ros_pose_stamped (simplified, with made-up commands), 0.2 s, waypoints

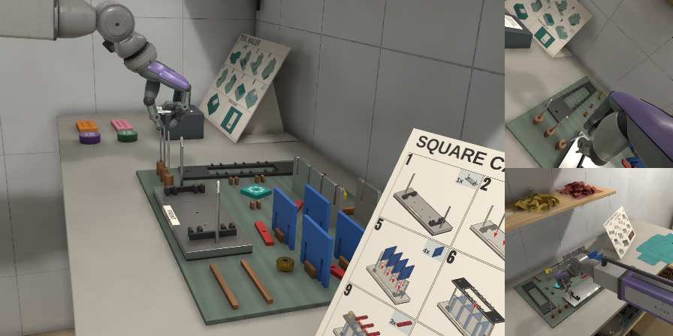R 738 -8 951, 0 0 -100, 100 5 0, 12, tips 14 28 122, 17 57 121, 4 53 122, -9 31 78, -19 32 70. Base. Camera 388 -1070 1229, 43 84 -32, 90 -44 4
pose: {position: {x: 0.7384, y: -0.0082, z: 0.9510}, orientation: {x: 0.689, y: 0.724, z: -0.002, w: 0.001}}
gripper: {position: 0.0122}
thumb: {thumb_x: 0.0136, thumb_y: 0.0279, thumb_z: 0.1218}
index: {index_x: 0.0165, index_y: 0.0571, index_z: 0.1213}
middle: {middle_x: 0.0040, middle_y: 0.0531, middle_z: 0.1216}
ring: {ring_x: -0.0086, ring_y: 0.0312, ring_z: 0.0784}
little: {little_x: -0.0185, little_y: 0.0325, little_z: 0.0705}
base: {forward: 0.0000, left: 0.0000, turn_left: 0.000}

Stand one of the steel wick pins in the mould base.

pose: {position: {x: 0.7390, y: -0.0086, z: 0.9431}, orientation: {x: 0.689, y: 0.724, z: -0.002, w: 0.001}}
gripper: {position: 0.0121}
thumb: {thumb_x: 0.0137, thumb_y: 0.0279, thumb_z: 0.1214}
index: {index_x: 0.0161, index_y: 0.0577, index_z: 0.1212}
middle: {middle_x: 0.0043, middle_y: 0.0534, middle_z: 0.1214}
ring: {ring_x: -0.0087, ring_y: 0.0307, ring_z: 0.0781}
little: {little_x: -0.0182, little_y: 0.0327, little_z: 0.0711}
